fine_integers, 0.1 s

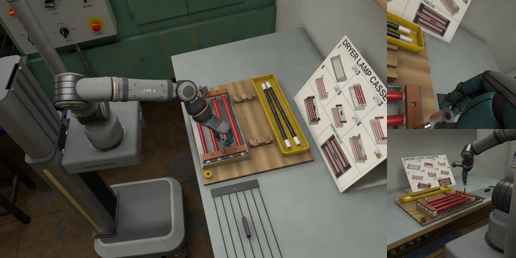R 487 -165 126, 1 -1 -100, 78 -63 1, 13, tips 13 27 104, 21 52 105, 6 52 105. Base. Camera 460 -816 1009, -6 63 -78, 99 -8 -13
48736,-16496,12646,28270,13457,137,1273,1283,2682,10445,2053,5248,10546,571,5183,10531,0,0,0

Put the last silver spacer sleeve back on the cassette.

48708,-16480,12229,28201,13438,226,59,1313,3655,10151,1967,4781,10419,543,4697,10338,17,-14,0
